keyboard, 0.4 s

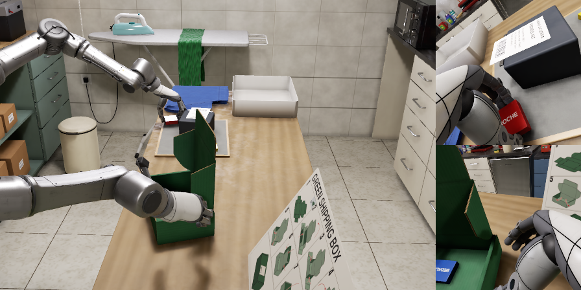R -84 666 975, -18 74 64, 98 11 15, 69, tips 12 8 134, 25 93 135, 6 93 135, -11 94 132. L -183 757 1782, 0 100 0, -97 0 -24, 45, tips 13 -19 134, 25 -80 135, 7 -81 135, -11 -81 132. Base. Camera 792, 0 44 90, 100 -1 0

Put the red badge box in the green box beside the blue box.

L> a3 r82 s18 x14
